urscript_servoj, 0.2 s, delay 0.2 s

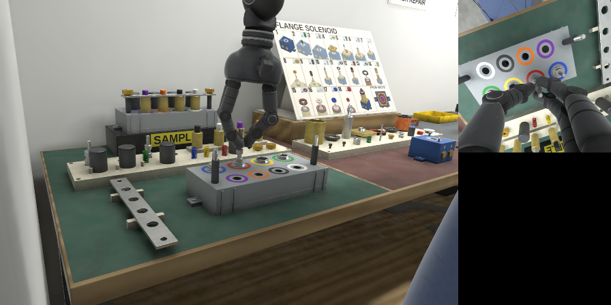R joints 118 23 -109 124 -66 14 124, 590 15 109, 3 8 -100, 38 92 8, 0, tips 0 -10 176, 15 12 178, -15 7 177. Torso joints 603. Base. Camera 55 386 268, 81 -51 -28, -52 -85 4
servoj([2.0574, 0.3983, -1.8981, 2.1712, -1.1440, 0.2503, 2.1655])
rq_move(255)
set_thumb([0.000, -0.010, 0.176])
set_index([0.015, 0.012, 0.178])
set_middle([-0.015, 0.007, 0.177])
set_torso([0.603])
set_base([0.000, 0.000, 0.0000])

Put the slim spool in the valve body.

servoj([2.0510, 0.3930, -1.9130, 2.1723, -1.1314, 0.2356, 2.1674])
set_thumb([0.000, -0.005, 0.174])
set_index([0.015, 0.007, 0.177])
set_middle([-0.015, 0.006, 0.176])
